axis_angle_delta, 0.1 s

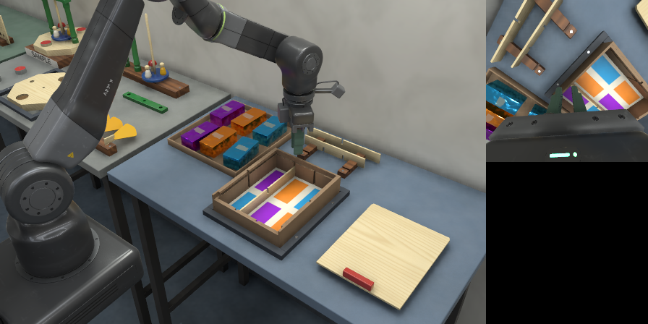R 587 -223 89, -1 0 -100, -70 -72 0, 18. Base. Camera -235 -764 768, 61 53 -59, 63 -77 -4

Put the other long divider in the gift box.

position: 5.6 -0.1 -0.1; rotation: 0.00 -0.03 -1.00 16.5
base: 0.0 0.0 0.0
